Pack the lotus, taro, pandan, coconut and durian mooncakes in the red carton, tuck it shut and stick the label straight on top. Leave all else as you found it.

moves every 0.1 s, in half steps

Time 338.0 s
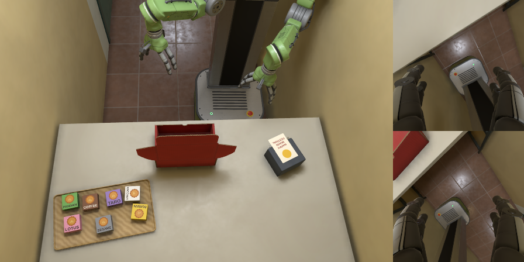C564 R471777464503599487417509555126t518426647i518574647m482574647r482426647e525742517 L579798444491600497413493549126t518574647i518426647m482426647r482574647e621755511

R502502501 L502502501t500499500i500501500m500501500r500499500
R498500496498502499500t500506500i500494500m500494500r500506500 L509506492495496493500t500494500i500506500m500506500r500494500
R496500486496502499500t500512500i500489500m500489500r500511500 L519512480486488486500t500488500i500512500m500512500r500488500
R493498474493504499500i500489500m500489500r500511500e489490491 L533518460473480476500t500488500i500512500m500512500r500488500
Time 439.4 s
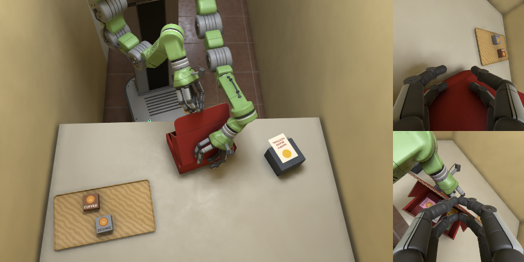C564 R509750392533565431442456431000t519493646i518506646m482505646r482492646e455772467 L519795360448573455417444505045t518531646i518470646m482470647r482530647e534768462

R501524496
R496526505m500497498r500504498 Lr500501500
R494530511t499511494i500484491m500484491r500517491
R496532512t499519489i500471481m500473482r500529482 L499502502498502499500r500502500
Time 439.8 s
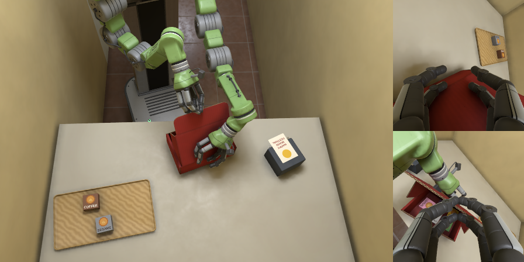C564 R508753393534563431442456431000t519495645i518506646m482503645r482492646e454775469 L519795361448573455418443503045t518531646i518470646m482470647r482529646e534768462

R494534513t499523486i500465476m500468477r500535477 L499502502497504497500
R494534513t499522487m500468478 L497502503495506496500r500502500
R493534512 L497502503494506498500r500502500
R495534509 L497502503494506498500r500503500
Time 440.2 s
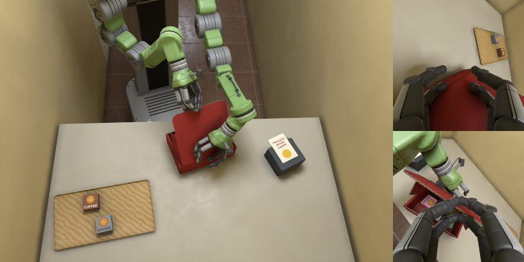C564 R507756396534563430442456432000t519497644i518506646m482503644r482493645e451778472 L519795361448573455417445507045t518531646i518470646m482469647r482529646e534769462

R497530503 L499504502m500501499
Rt499522488i500465477m500468479r500535478
Lr500503501
Rm500468478
R502520494i500464476
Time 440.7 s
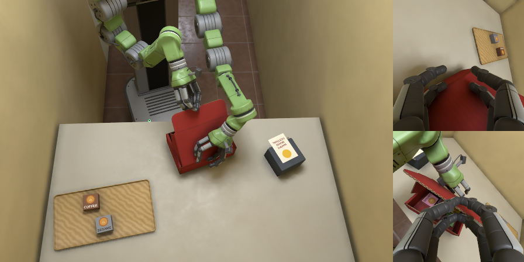C564 R506758398533563430442456432000t519497645i518507646m482502645r482493646e450779473 L519795362448572454417446510045t518531646i518470646m482469646r482530646e534769463

R497528500t499521487r500535477 L497506503r500503501
R494538508502496501500
R491546514 L496506505500500500500r500504501
R491552514500498500500 L496506505498502499500m500502500
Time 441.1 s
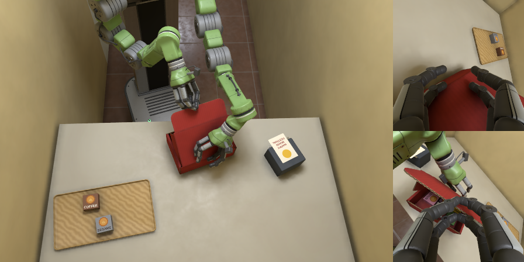C564 R505761401534563430442456432000t520498645i518507646m482502645r482493646e448782476 L519795362448572453417446510045t518531646i518470646m482468646r482530647e533770463

R493558512496498499500 L497506503498504499500
R493564512493498496500 L497506503498504499500
R494570511490498497500 Lm500503500r500503500
R494570511488498496500 L496508505498504499500r500503500
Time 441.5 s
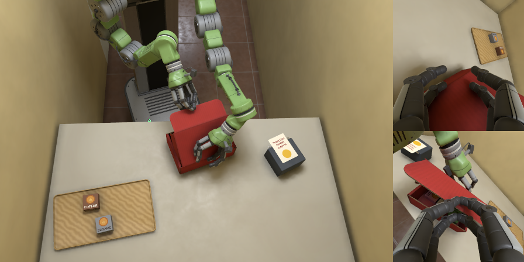C564 R503771405536558427441454434000t520498644i518507646m482501645r482492646e441791484 L519794362448571453416446512045t518531646i518470646m482469647r482531647e533770463

R494568511488498496500 L496508505498504499500
R494566511490498497500 L498506506497504497500
R496558505493500496500 L496506505497504497500r500502500
R497548503494500498500 L496504505497504497500
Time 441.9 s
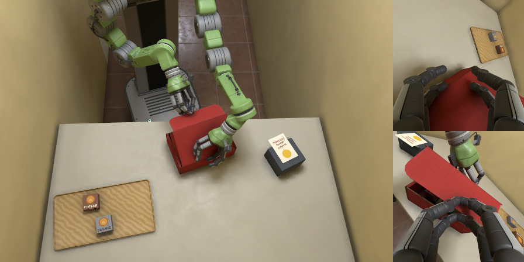C564 R503781406538552423440451437000t520498644i518507646m482502645r482493646e432799492 L518795362447571453416448515045t518531646i518470646m482470647r482533647e533771464

R496528507 L497504503497506497500r500498499
R494512511 L499502502494508498500r500497500
R495502509 L499502502
L499500502498502499500
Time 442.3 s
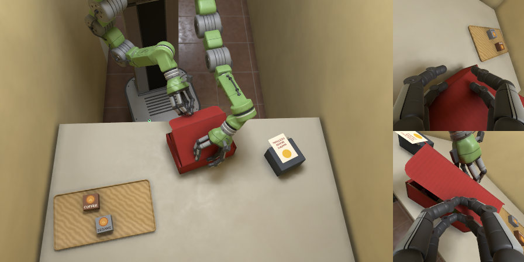C564 R502785408539550422439450438000t519498645i518507646m482502645r482493646e429801494 L518795363446570453416450521045t518531646i518470646m482471647r482531647e533772464

hold
hold
Lm500500499
hold
R501506498
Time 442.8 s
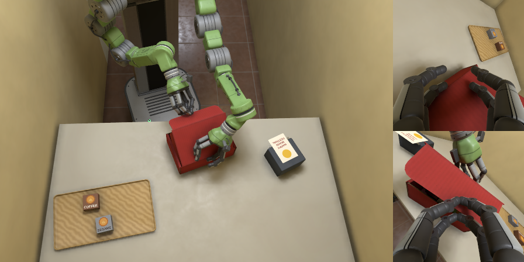C564 R502785408539550422439450438000t519498645i518507646m482502645r482493646e429800494 L518795363447571453416450521045t518531646i518470646m482470646r482530647e533771464

R505514491503500503500
R510520482509500505500 L500502500m500499500
R509522479516502508500e533492473 L502504501499502502500m500500501
R510520482521502509500e539486465 L500504503497504500500m500500501
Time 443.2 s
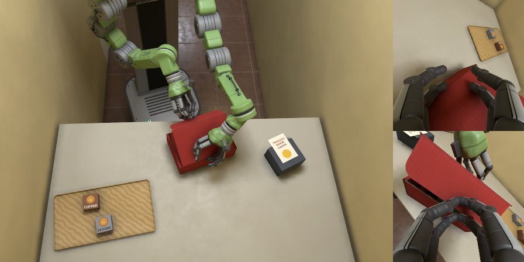C564 R503788405537555425440452435000t519497645i518506646m482502645r482493646e432800491 L518795362446570453416450521045t518531646i518470646m482469646r482530647e534771464

R508516484524500512500
R507512485527500514500 L499502504497504497500
R504508488527500514500 L499502504497504497500
R504506493524500512500 L499504504497504497500
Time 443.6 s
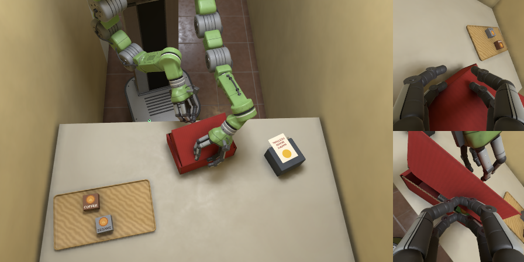C564 R504791403530572438445460427000t519497645i518506646m482502645r482493646e440794483 L518795363446570453416452525045t518531646i518470646m482469647r482531647e534772464

R502504494516500508500 L499504504497504497500r500500499
R501506498513500506500t499519488i500468479m500471481r500532480 L499504504495506496500
R502508501512500504500t499512493i500477487m500480488r500523487 L498504506494508495500
R499514504509500505500t500505496i500486493m500490494r500513493 L496506507491512492500
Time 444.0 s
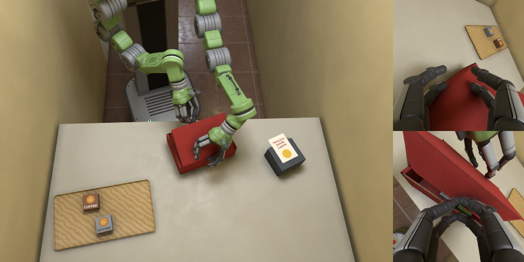C564 R504792403527579444446465424000t518496645i518506646m482503645r482493646e443790480 L518795363446569452416455530045t518531646i518470646m482469647r482531646e534773465

R498520506t500499499i500497498m500499499r500503498 L496506507490514490500
R498528509t500499499i500497499m500499499 L498508509492514491500
R499530507i500498499r500502498 L497510510492512491500
R498530506 L500510510494512492500
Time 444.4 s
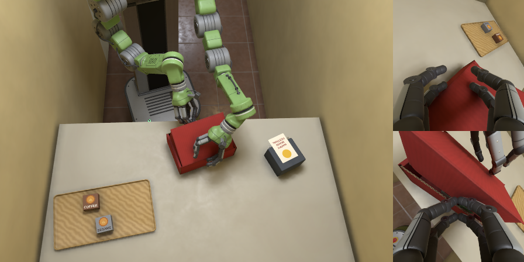C564 R504796404526580445446465423000t519492645i518505646m482505646r482492646e442792481 L517795364446569452416461539045t518531646i518470646m482469647r482531646e533774465

R500524503e493504505 L499510507495510493500r500500501e500512500
R502518501r500503499e499506502 L499510507497508495500r500500501e501508498
R502510501 Le497506503
Ri500499500
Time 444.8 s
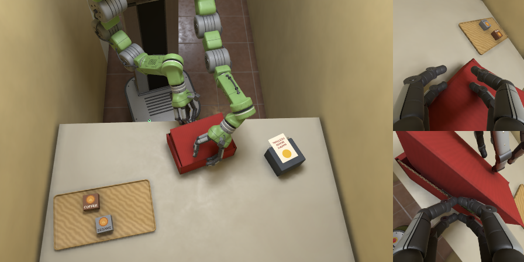C564 R503800404526580445446465423000t519492645i518505645m482505645r482491646e441793482 L517795364445569453417464543045t518531646i518470646m482469647r482530646e533775465

Rr500504499 L500508503500502497500
hold
hold
R494492511 L501510506495506496500
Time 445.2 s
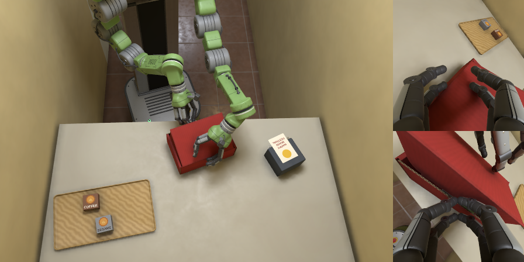C564 R503800404526580445446465423000t519492645i518505646m482505646r482492646e441793482 L517795364446569453417465544045t518531646i518470646m482469647r482531647e533775465

R484484520t500501500 L502510507494510492500
R468474520t500498500i500503501m500502500r500500499 L501512508489516488500
R457470511t500492501i500509501m500509501r500494501 L500512510484522485500
R446466500t500489501i500513501m500513501r500490501 L500516513482526480500r500498500
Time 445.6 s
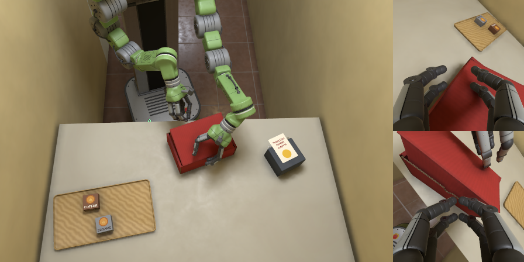C564 R496794408527579445446465423006t519488646i518510647m482509646r482489646e437793485 L517795365445569452421476557045t518531646i518470646m482469647r482533647e533776466

R441466493502500501500 L501516514481528479500r500497500
R451472491t500496500 L501518514479528478500
R465478492i500502500m500502500r500498500 L501516514478528479500r500496500
R483480489501496498500t500501500 L503512513480526481500
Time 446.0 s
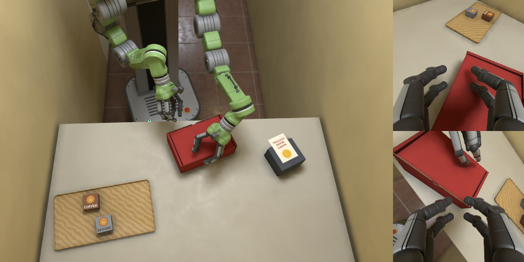C564 R487788406527580446447465423021t519482646i518518647m482518647r482482647e435790485 L517796367445569453431495573045t518531646i518470646m482469647r482531647e533778467

R498480480504490498500i500499500r500501500 L504512511483522483500
R508486468505482497500t500501500 L504516508487518487500r500497500
R513494456508476496500t500501500i500499500m500499500 L505518507490514490500
R517502447511470493500i500499500r500501500e512482440 Le500506503
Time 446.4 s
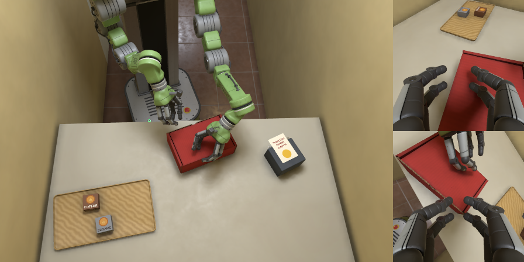C564 R489786399536582454457471414019t519483646i518518647m482517647r482483647e436786478 L517795368445568452440507579045t518531646i518470646m482469647r482530646e533779468

R520504441511466493500t500501500 L506520505
R521504440512466492500t500501500i500499499m500499500r500501500 L505508504
R522504441512466492500 L505496504
R524502445512466492500i500499500 L504484501r500499501
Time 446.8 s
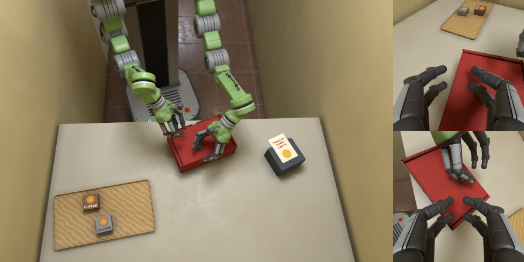C564 R494786387549583472479481404017t519484646i518516646m482516646r482484647e438781464 L517795369445569453440506580045t518531646i518470646m482469647r482529647e533779468

R523502449510468490500 L503474503t500498500i500502500m500503499r500497500
R521498455512468489500 L509470508498500493500t500496500i500504500m500505500r500494500
R520496457512468489500 L521474515494496488500m500505500
R519494461512466492500 L541482523491494482500t500496500i500504500m500505500
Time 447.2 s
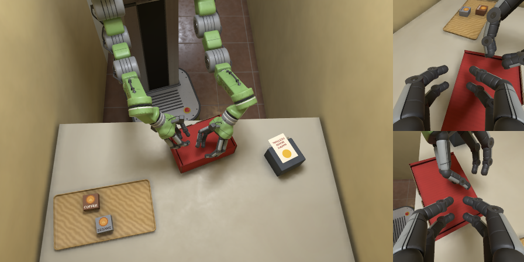C564 R498786379558581490498489401017t519484646i518516647m482516646r482484647e440772449 L520790370449571451439511579039t518527646i518472646m482473647r482524647e534778468

R516494464511466493500 L558492530488492477500t500496500i500504500m500504500r500499500
R517494467509466492500 L573498534486492470500i500505499m500505498r500494498
R514494470509468492500 L579502536485490467500t500489497i500516495m500517495r500483494
R510498475509470492500 L579502536484492466500t500499500i500501500m500502500r500498500
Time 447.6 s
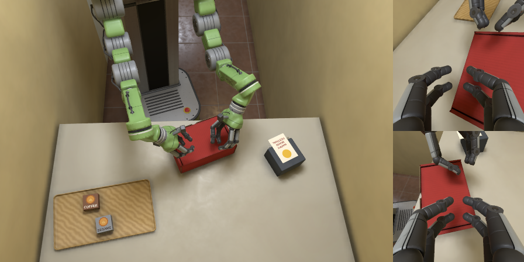C564 R502784371562577514524498403016t519484646i518516647m482516646r482484647e442760435 L536789377468574440439533572021t518519645i518483644m482484644r482514644e535783475

R509504479506474492500 L580504535484492466500t500501501m500497502r500505502
R507514485504482495500 L580504535484494466500i500493503
R504520493503490497500 L580506535484494466500r500506501
R501514498 L579506533484494466500m500498500
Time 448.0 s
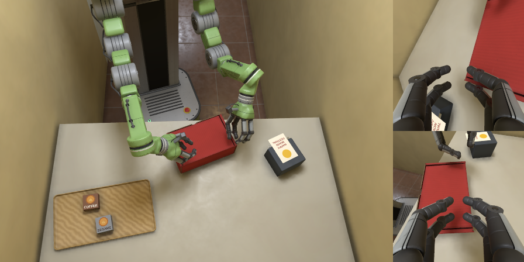C564 R503787369562574524536500407016t519484646i518516647m482516646r482484647e443753427 L554789383489571430447555564029t518523647i518477647m482478647r482522647e536790483

L579510533484492466500
L576512534487490466500
L573514534487490466500
R499502502 L572516533487488466500
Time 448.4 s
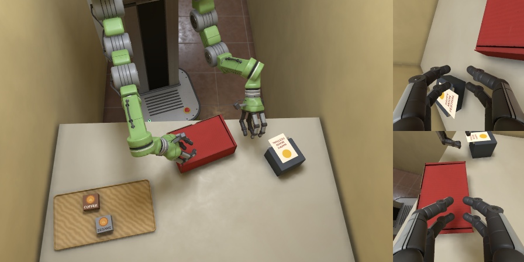C564 R503787369563574524536500407016t519484646i518516647m482516646r482484647e443753427 L570791389509563423458572555030t518523647i518477647m482477647r482523646e536796492

L570518534485488465500
L570522534487488466500
L567526534485488467500
L561530529486488470500
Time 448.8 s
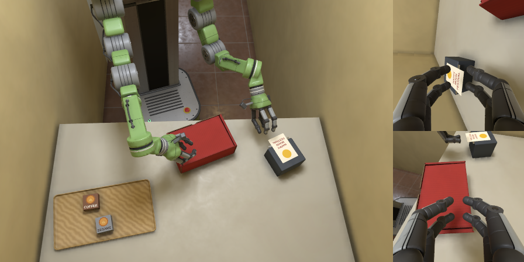C564 R503787369563574524535500406016t519484646i518516647m482516646r482484647e443754427 L583795395527553420471584546030t518523647i518477647m482477647r482523646e534804501

L551534526489488473500
L536534519492490481500
L521530512494494488500
L509522508
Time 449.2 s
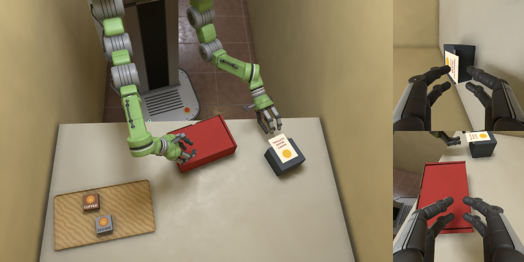C564 R503787369563574524535500406016t519484646i518516647m482516646r482484647e443754427 L592801399539543419481590539030t518523647i518477647m482477647r482523646e531808508

hold
hold
hold
L503504490
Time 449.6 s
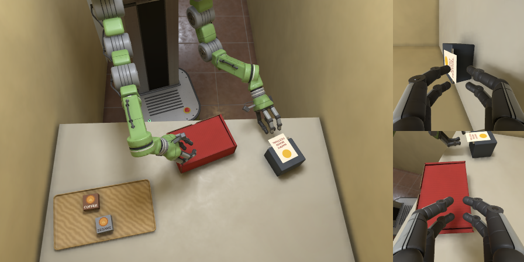C564 R503787369563574524535500406016t519484646i518516647m482516646r482484647e443754427 L592802399540543419481590538030t518523647i518477647m482477647r482523646e530809509

L511510478
L514512470
L515512469t500497500i500503500m500503500r500498500
L514510473t500495500i500505500m500505500r500495500
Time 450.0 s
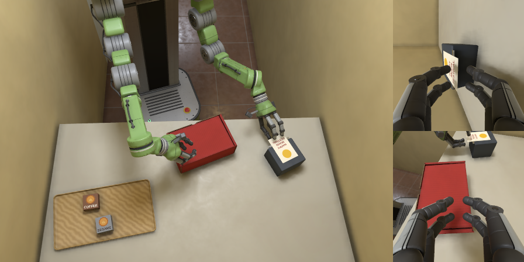C564 R503787368563574524535500406016t519484646i518516647m482516646r482484647e443754427 L595804392540543419481590538027t518522647i518478647m482478647r482522646e533807505

L512506479t500495500i500505500
L506502487t500495500i500505500m500505500r500495500
Lt500495500i500505500m500505500r500495500
L500500500t500495500i500505500m500505500r500495500
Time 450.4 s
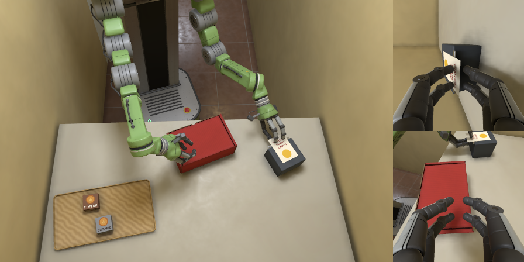C564 R503787369563574524535500406016t519484646i518516647m482516646r482484647e443754427 L597805390540543419481590538015t518515647i518484647m482484647r482516646e534806502

L500500500t500495500i500505500m500505500r500495500
Lt500495500i500505500m500505500r500495500
L500502500t500495500i500505500m500505500r500495500
L500502500t500495500i500505500m500505500r500495500
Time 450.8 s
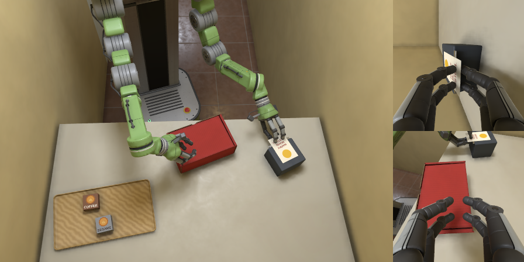C564 R503787369563574524535500406016t519484646i518516647m482516646r482484647e443754427 L597804389540543419481590538004t518509647i518489647m482488647r482511647e534806502

L501502498t500495500i500500499m500500499r500495500
Lt500496500m500499500r500495500
L500500500t500499499i500503499m500503499r500499499
L497482503t500497497i500509497m500509497r500495497
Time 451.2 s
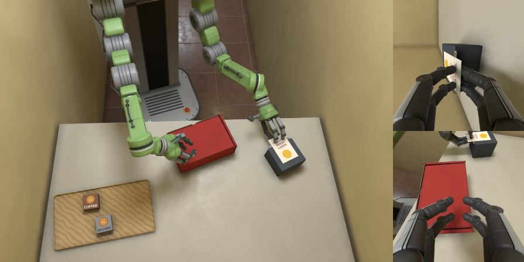C564 R503787369563574524535500406016t519484646i518516647m482516646r482484647e443754427 L597804389540543419481590538001t518506647i518489646m482489647r482506646e534806501

L495462509t500494496i500514495m500514495r500491495
L492442516t500491496i500514494m500514494r500489495
L491430521t500492497m500511495
L490422518i500511495
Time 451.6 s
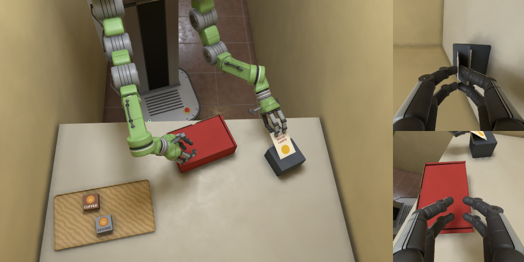C564 R503787369563574524535500406016t519484646i518516647m482516646r482484647e443754427 L596792392540543419481590538000t518504646i518493646m482493646r482505645e535804500

L487426515r500490495
L468434517
L442446520498502499500
L413472514500504497500
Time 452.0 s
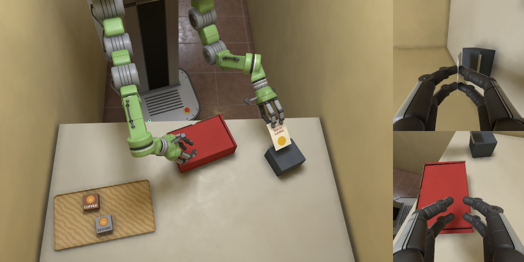C564 R503787368563574524535500406016t519484646i518516647m482516646r482484647e443754427 L587779395539542418482591538000t518504646i518493646m482493646r482505645e535802499

L392492505
L383508498500504500500
L382512496
L382512499500502500500
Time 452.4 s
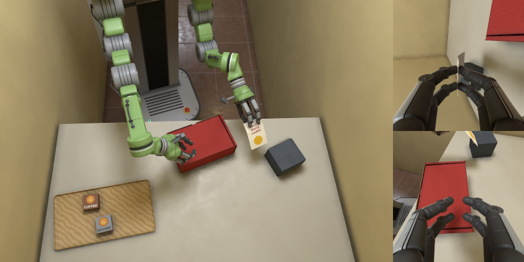C564 R503787369563574524535500406016t519484646i518516647m482516646r482484647e443754427 L567780395538542417483591538000t518504646i518493646m482493646r482505645e525804503

L383508500
L382504499500502500500
L382500499500504500500e466504498
L380496498e466500491
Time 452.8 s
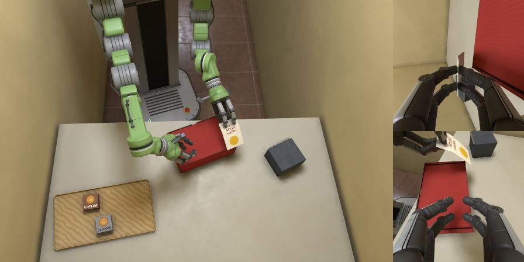C564 R503787369563574524535500406016t519484646i518516647m482516646r482484647e443754427 L539781395537542417484591539000t518504646i518493646m482493646r482505645e517805505

L384494496502504501500e467496486
L393494495e470490483
L406498495500504503500e471492484
L430506497e479496491
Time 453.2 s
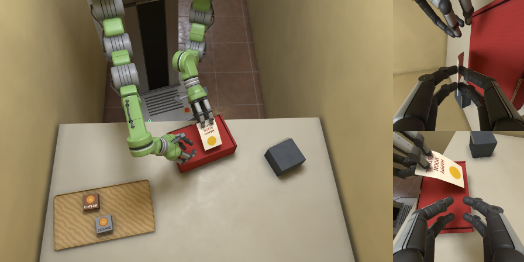C564 R503787369563574524535500406016t519484646i518516647m482516646r482484647e443754427 L518780394535542416484591539000t518504646i518493646m482493646r482505645e511805503

L456510497e487500497
L480510499e496500499
Le500500500
hold
